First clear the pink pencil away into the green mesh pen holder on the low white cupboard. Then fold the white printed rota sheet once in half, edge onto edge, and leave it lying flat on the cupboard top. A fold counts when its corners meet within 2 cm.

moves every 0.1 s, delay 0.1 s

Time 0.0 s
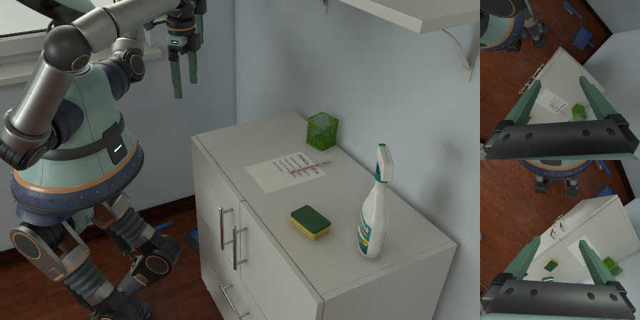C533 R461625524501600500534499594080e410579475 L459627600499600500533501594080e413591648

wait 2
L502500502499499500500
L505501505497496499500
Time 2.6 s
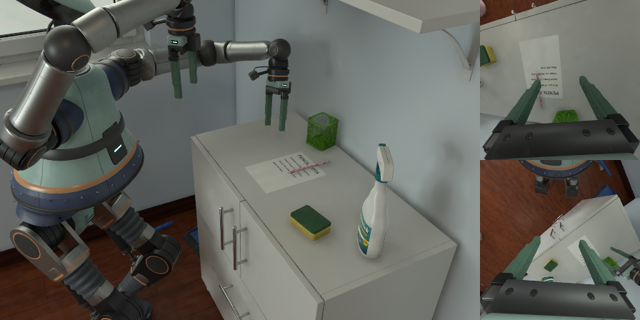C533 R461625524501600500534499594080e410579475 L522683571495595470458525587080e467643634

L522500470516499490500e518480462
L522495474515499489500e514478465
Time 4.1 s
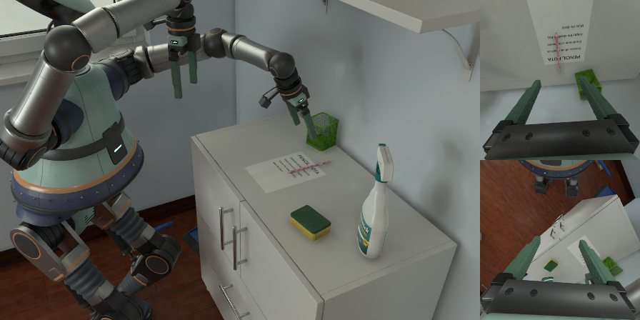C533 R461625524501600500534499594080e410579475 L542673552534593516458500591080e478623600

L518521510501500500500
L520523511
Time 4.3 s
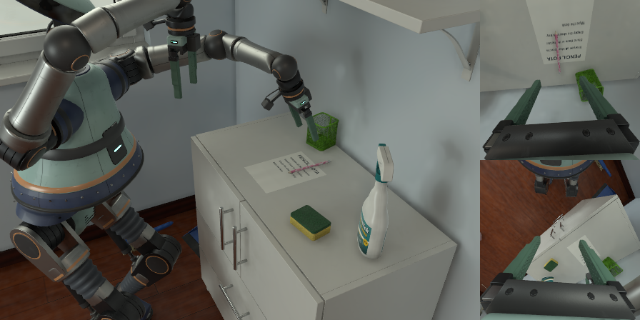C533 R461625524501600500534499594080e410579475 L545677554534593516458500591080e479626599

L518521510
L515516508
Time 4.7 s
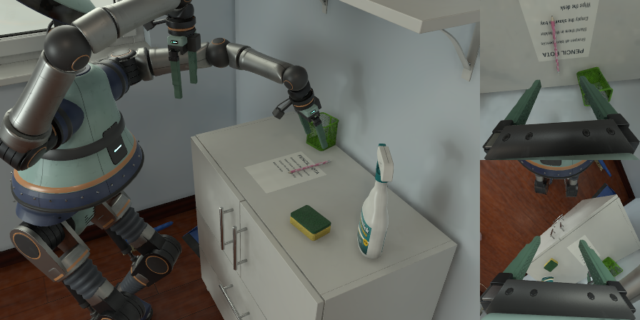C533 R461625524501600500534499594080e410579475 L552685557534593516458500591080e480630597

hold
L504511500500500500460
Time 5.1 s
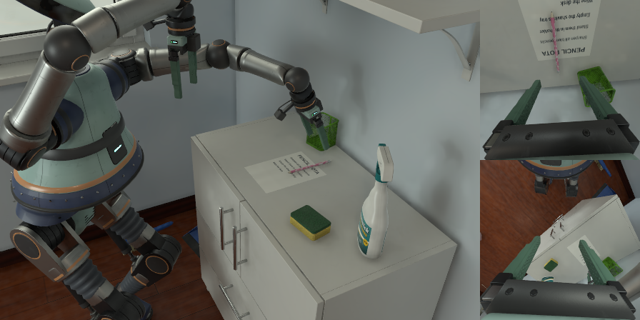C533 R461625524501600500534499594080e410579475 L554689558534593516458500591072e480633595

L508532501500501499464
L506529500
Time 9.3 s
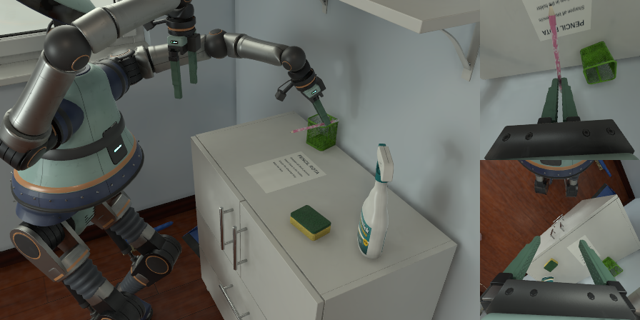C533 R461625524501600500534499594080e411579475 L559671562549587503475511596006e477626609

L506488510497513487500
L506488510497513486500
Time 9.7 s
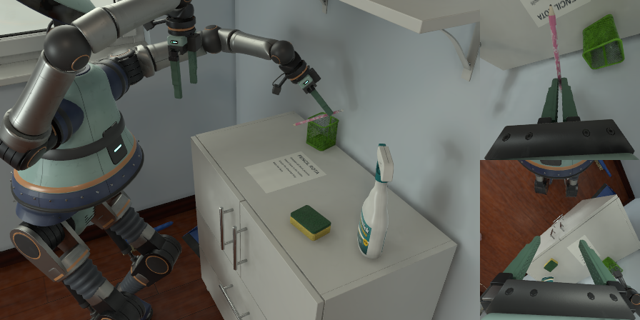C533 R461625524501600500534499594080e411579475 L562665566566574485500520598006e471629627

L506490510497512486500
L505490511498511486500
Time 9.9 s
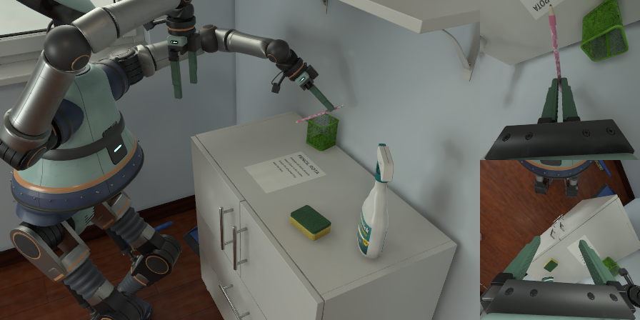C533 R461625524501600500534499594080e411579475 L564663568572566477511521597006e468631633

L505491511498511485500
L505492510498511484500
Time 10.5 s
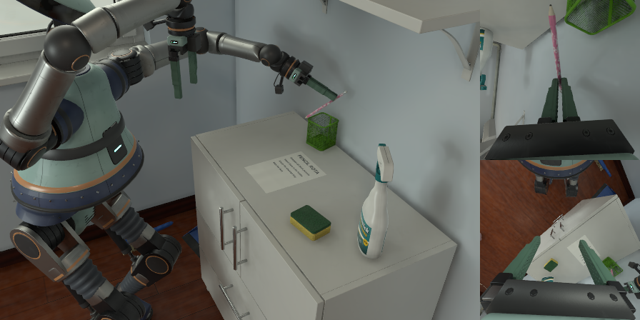C533 R461625524501600500534499594080e410579475 L567657575582540458538517591006e460636643

L504493511498508485500
L502494507499506487500
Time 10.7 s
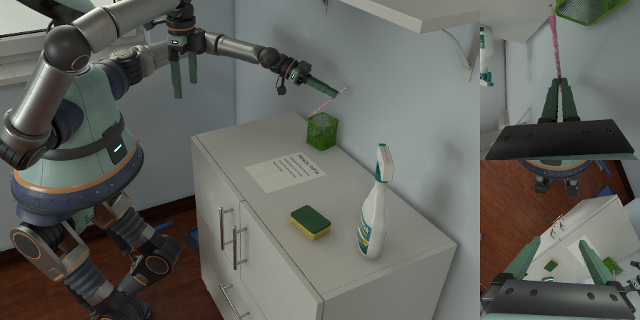C533 R461625524501600500534499594080e410579475 L568656577583529453545513588006e458637645

L502496505499503491500e497496501
L501497503499503493500e500486499
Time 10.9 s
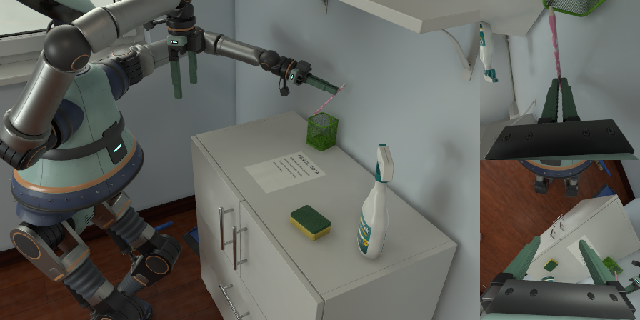C533 R461625524501600500534499594080e411579475 L568654579583520448551509586006e456637646

L502496504499503493500e501481497
L502497506500503493500
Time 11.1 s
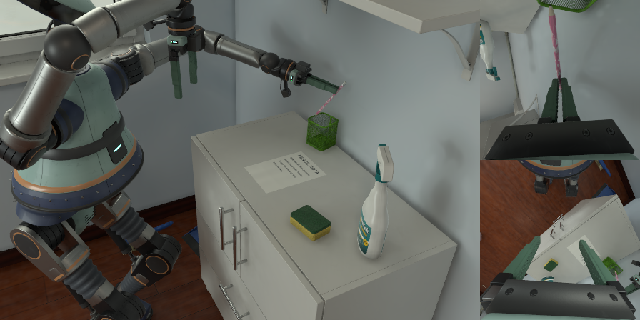C533 R461625524501600500534499594080e411579475 L568653580583515446553507584006e456634646

L502496506500503491500
L501496506499503490500
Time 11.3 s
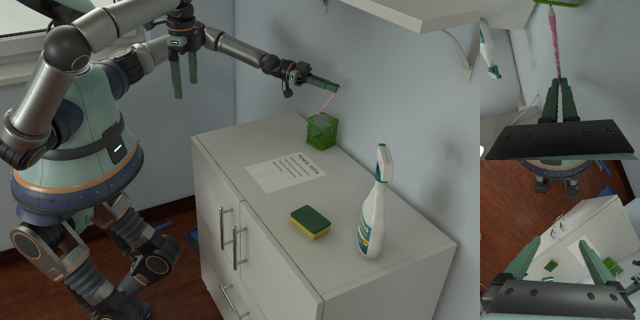C533 R461626524501600500534499594080e411579475 L569653581583510444555505583006e457631646

L500499505499502493500
hold
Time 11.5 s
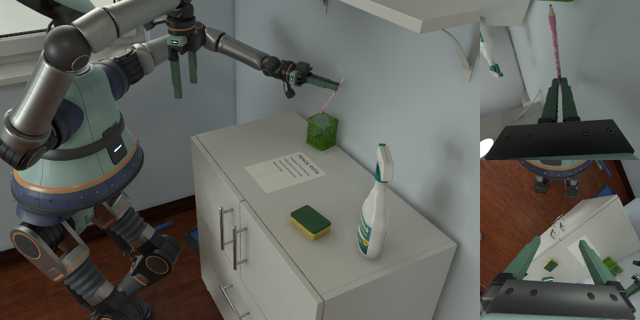C533 R461625524501600500534499594080e411579475 L569652582582504443557501582006e457632646

hold
hold
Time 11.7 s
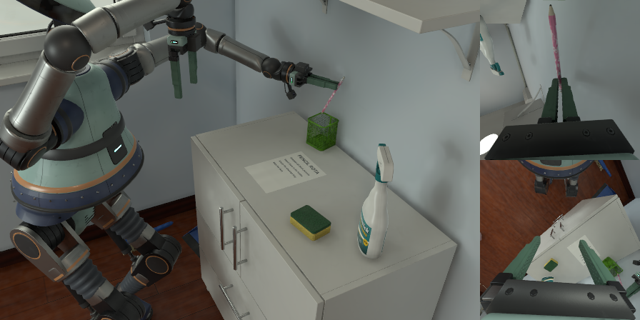C533 R461625524501600500534499594080e411579475 L569652583581501442558500581006e457632646

L498514501
L496529503
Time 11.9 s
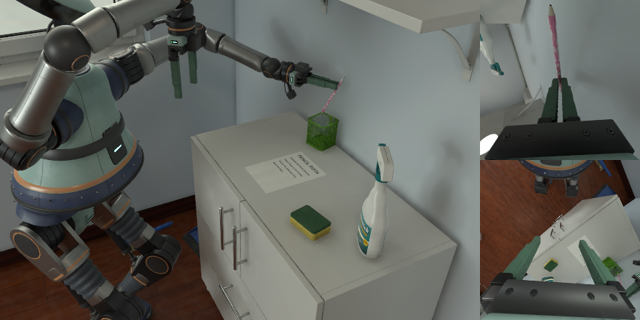C533 R461625524501600500534499594080e411579475 L569652583581501442558500581006e457632646

L495537504
L494538504
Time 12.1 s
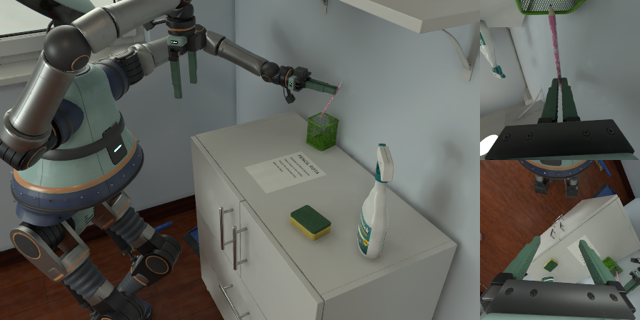C533 R461625524501600500534499594080e411579475 L568660584581502442558500581006e457636646

L494538503501501500500
L495535503
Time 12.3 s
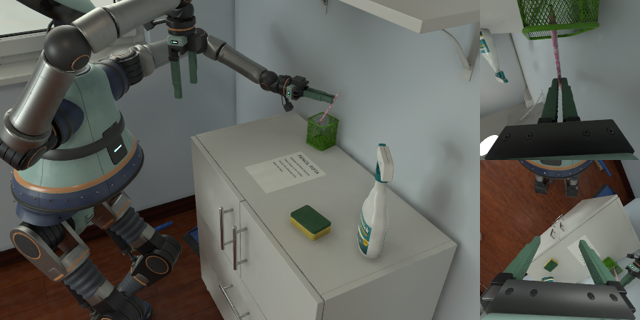C533 R461625524501600500534499594080e411579475 L567668584581501442558500581006e458639645

L497527502
L499518501500500500524
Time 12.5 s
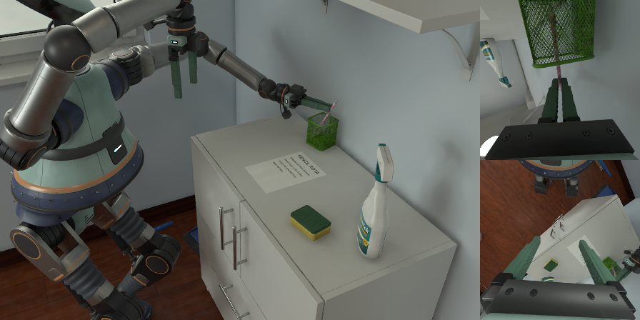C533 R461625524501600500534499594080e411579475 L566676585581502441559499581006e459641644

L499509500
hold
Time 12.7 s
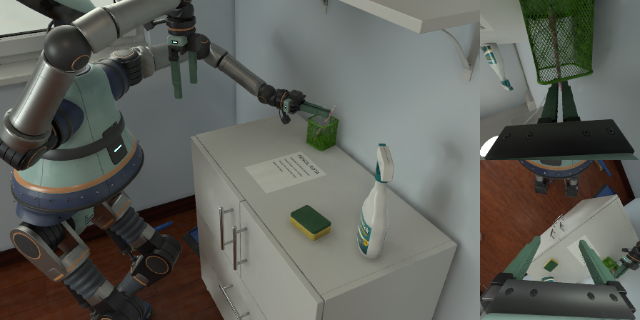C533 R461625524501600500534499594080e411579475 L566678585581502441559500581010e459642644

hold
hold
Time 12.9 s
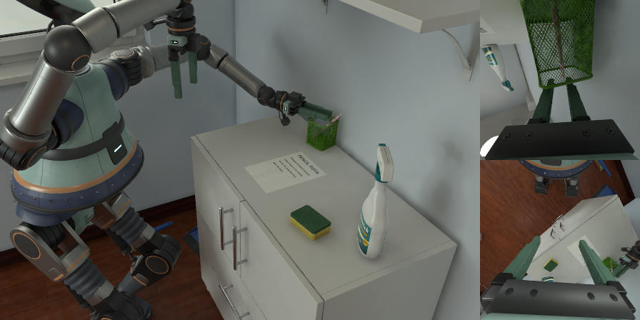C533 R461625524501600500534499594080e411579475 L566679585581502441559500581030e459642644

hold
hold
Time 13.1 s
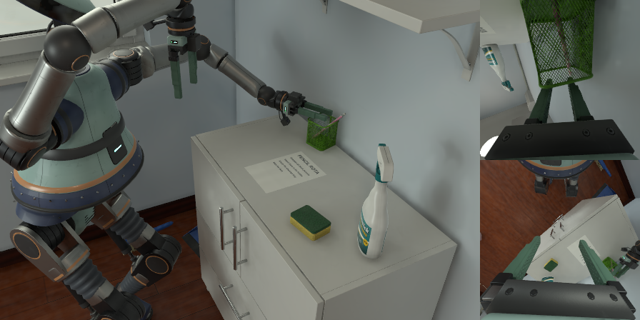C533 R461625524501600500534499594080e411579475 L566679585581502441559500581030e459642644

hold
L490492505501500501505
L479485510503500503540
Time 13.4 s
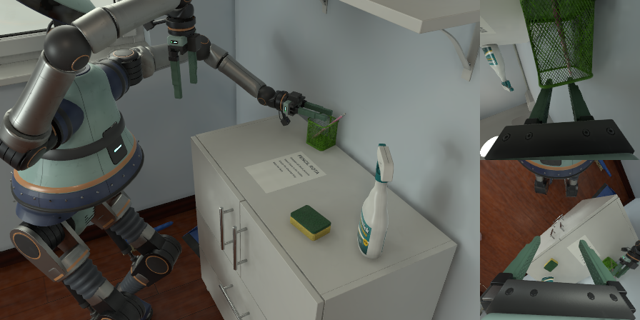C533 R461625524501600500534499594080e411579475 L566679585581502441559500581030e459642644

L476486505507500506540
L479491495511500509537
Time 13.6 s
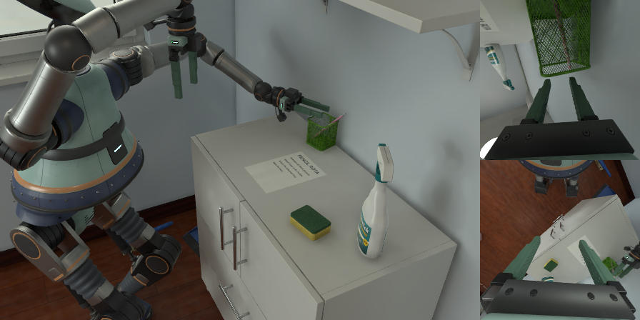C533 R461625524501600500534499594080e411579475 L560675588581506442558498581047e451639651

L484495488514500511500
L487498485515501511500
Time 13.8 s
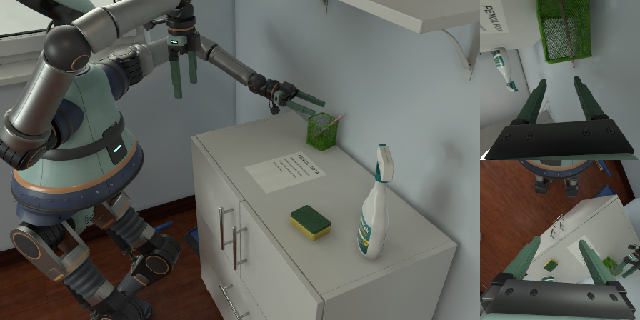C533 R461625524500600500534499594080e411579475 L556673586580518443559495581065e448638653

L489501484514502511500
L490502483514502512500
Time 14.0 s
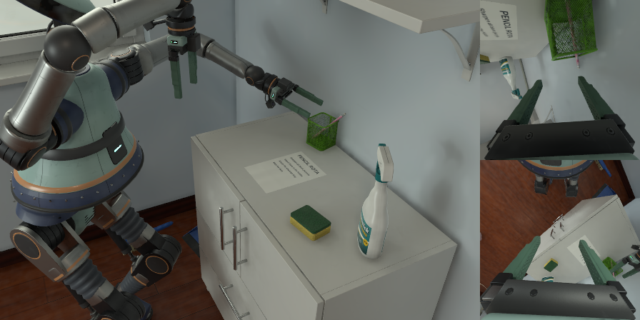C533 R461625524501600500534499594080e411579475 L553673583578530445560490579079e448637653

L490502482514502512500
L489503483514502512500
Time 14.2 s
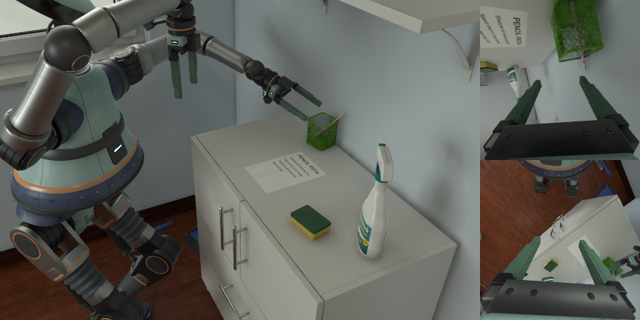C533 R461625524501600500534499594080e411579475 L551673579573543447563487577079e450635652

L489505484513503512500
L490505484513503512500
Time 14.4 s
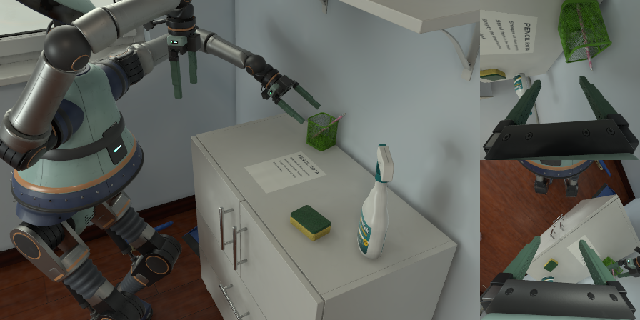C533 R461625524501600500534499594080e411579475 L548674576568554451565485574079e453633649

L490507484513503512500
L489508484513504512500
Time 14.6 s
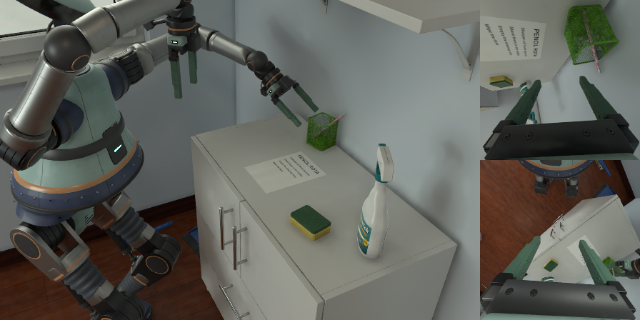C533 R461625524501600500534499594080e411579475 L546675573564562454568484572079e454632648

L488508485513504512500
L488508485513504512500
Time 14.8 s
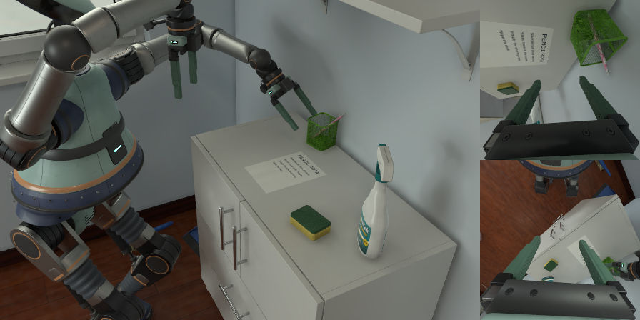C533 R461625524501600500534499594080e410579475 L544676570556572459571483568079e458629644

L488510485513505512500
L488511485512505513500
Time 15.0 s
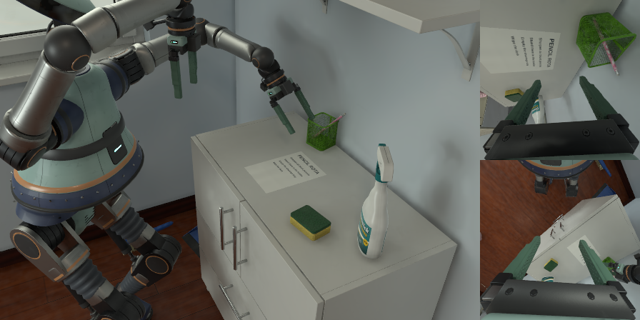C533 R461625524501600500534499594080e410579475 L541678566548580465575483564079e462627639

L488511485512504513500
L488511484512504513500
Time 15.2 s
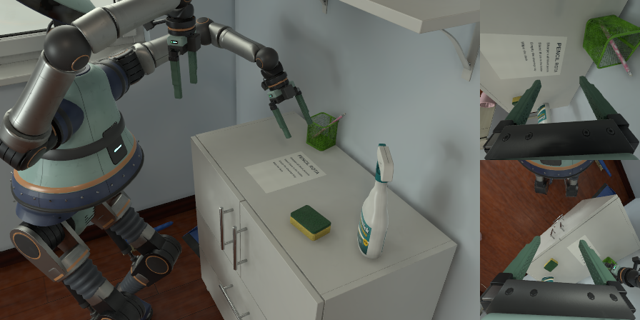C533 R461625524501600500534499594080e410579475 L538681562537589473580485558079e468624630

L488511485511505513500
L488512485511505513500
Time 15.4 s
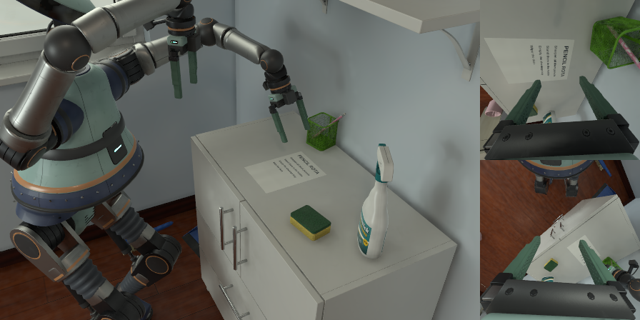C533 R461625524501600500534499594080e410579475 L536683560530593479582486555079e470623626

L488512485511505513500
L488512485510505513500
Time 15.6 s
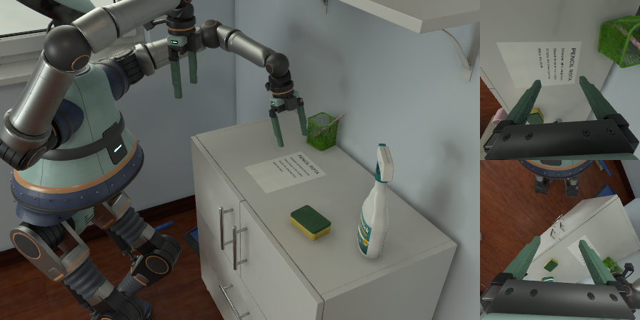C533 R461625524501600500534499594080e410579475 L532686556517598488586491550079e475623614

L489510487509505512500
L491509490507504510500
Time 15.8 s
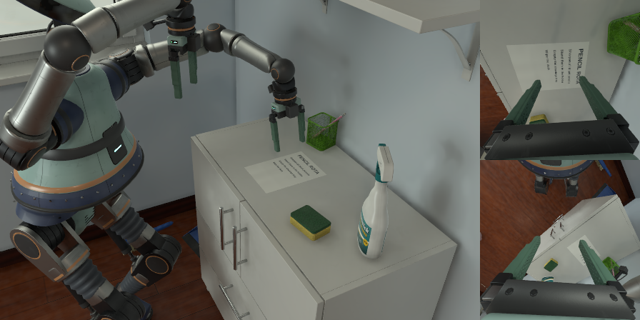C533 R461625524501600500534499594080e410579475 L530688554510599493588495547079e476623610

L495505494504502505500e503500483
Le501497493
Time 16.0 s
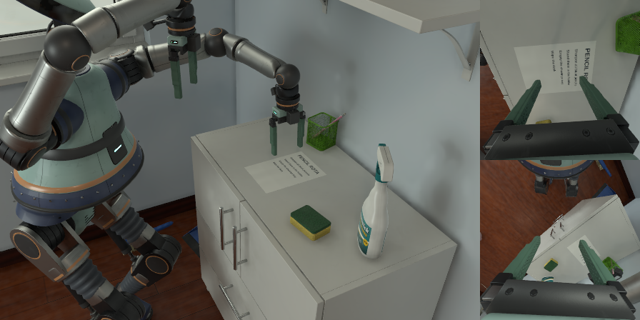C533 R461625524501600500534499594080e411579475 L528690551500600500590500544079e478624602

L500499500500500500500
hold
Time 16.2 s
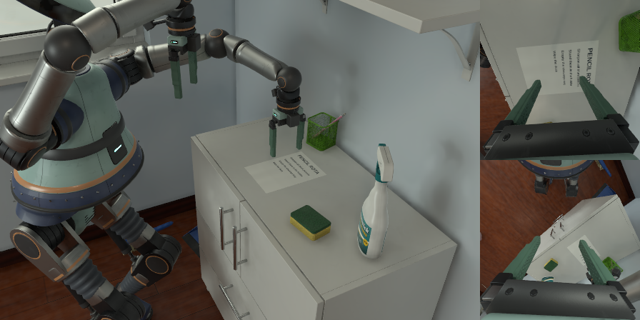C533 R461625524501600500534499594080e411579475 L528690551500600500590500543079e478623602

hold
L500513500
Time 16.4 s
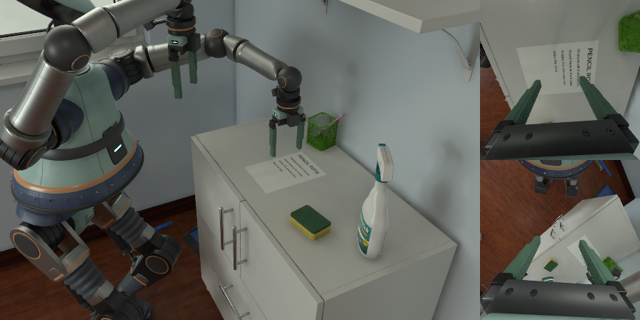C533 R461625524501600500534499594080e411579475 L528690551500600500590500543079e478623602

L499526500500501500500
L499533501
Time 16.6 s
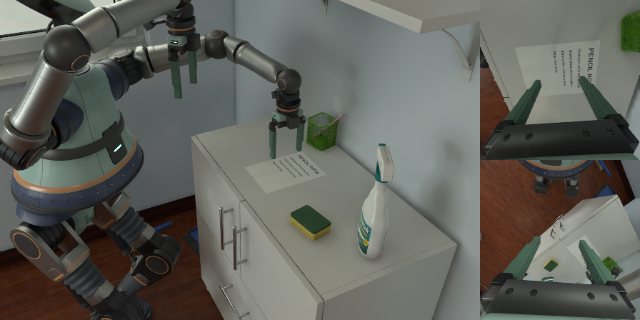C533 R461625524501600500534499594080e411579475 L527694551500600500590500543079e478624602

L499531500
L499523500
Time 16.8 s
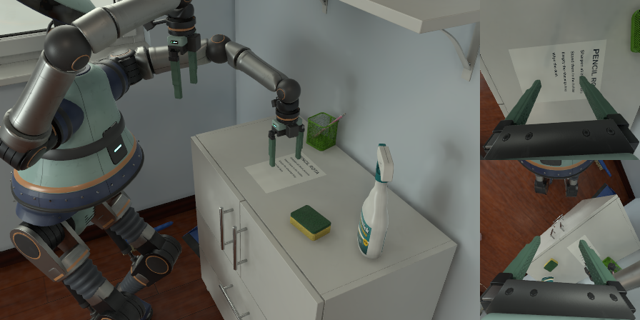C533 R461625524501600500534499594080e411579475 L527701551500600500590500543079e479628602

L500514500
L500510500
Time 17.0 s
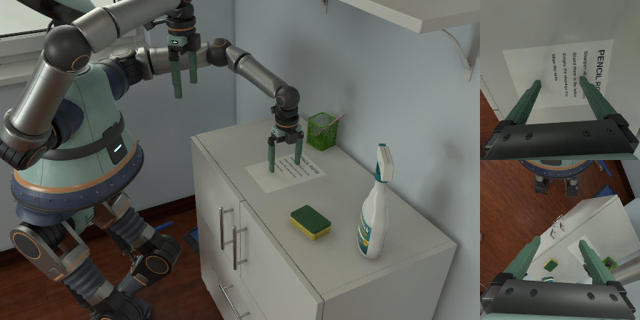C533 R461625524501600500534499594080e411579475 L527706551500600500590500543079e479631602

L500508500
L500505500
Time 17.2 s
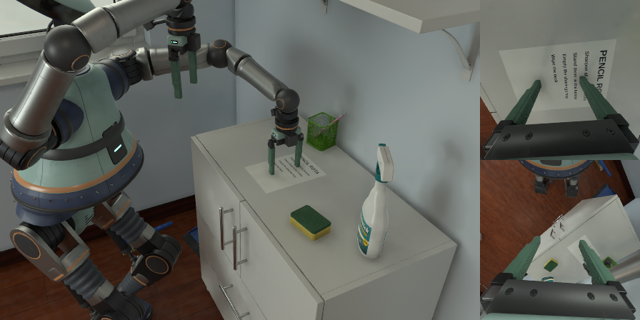C533 R461625524501600500534499594080e411579475 L527707551500600500590500543079e479632602

hold
hold
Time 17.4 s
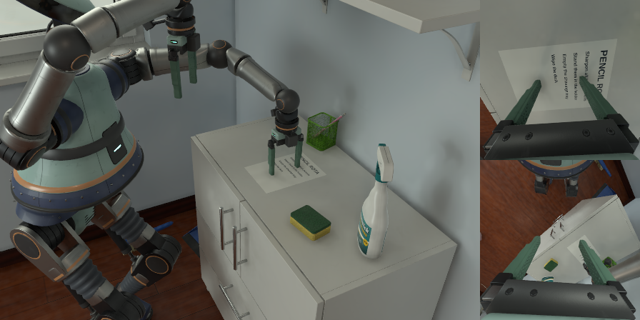C533 R461625524501600500534499594080e411579475 L527707551500600500590501543079e479632602

L500504500
L500505500500500500492
hold
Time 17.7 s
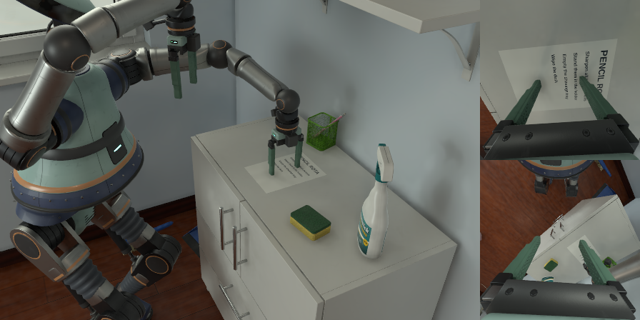C533 R461625524501600500534499594080e411579475 L527707551499600500590501543079e479632602

hold
hold
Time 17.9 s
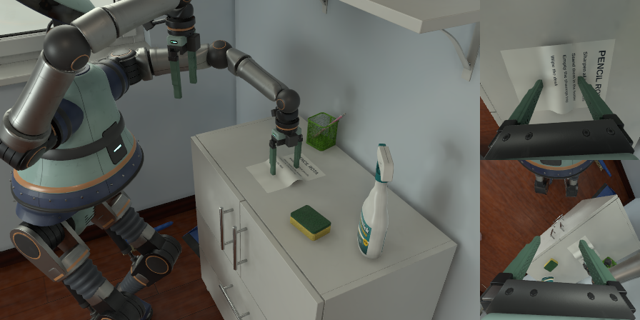C533 R460625524501600500534499594080e411579475 L527707550499600499590501543071e479632602

L500505501501500500492
hold
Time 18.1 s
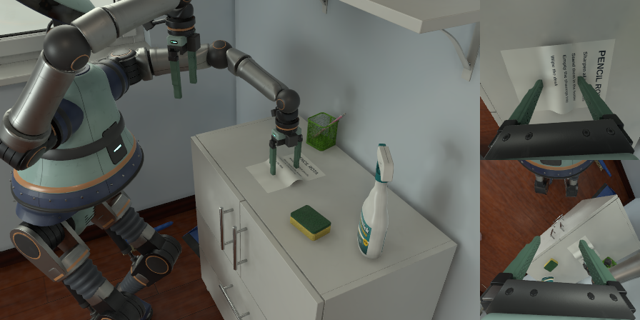C533 R460625524501600500534499594080e411579475 L527707550499600499590501543071e479632602

hold
L500505502500500500500
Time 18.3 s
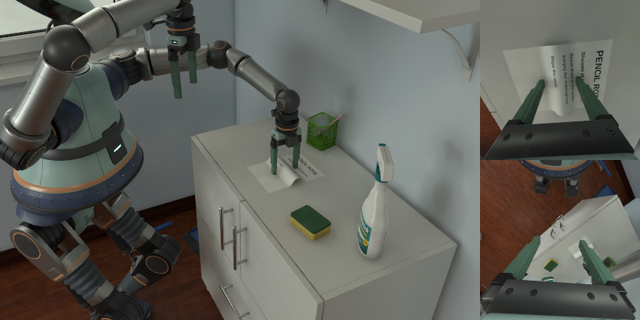C533 R460625524501600500534499594080e411579475 L527707550499600500591501543063e479632601

L500505502500500500495
L500502501
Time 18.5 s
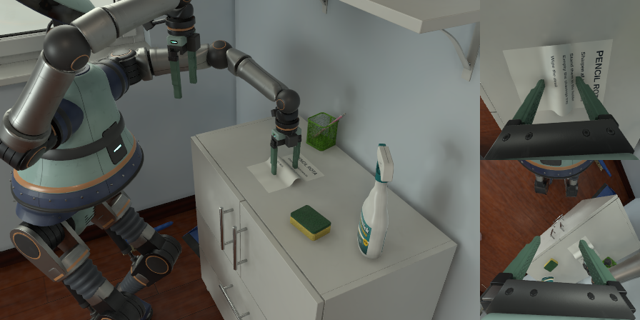C533 R460625524501600500534499594080e411579475 L527707550499600499591501543063e479632602

L499498501501500500494
L499495501e499492500
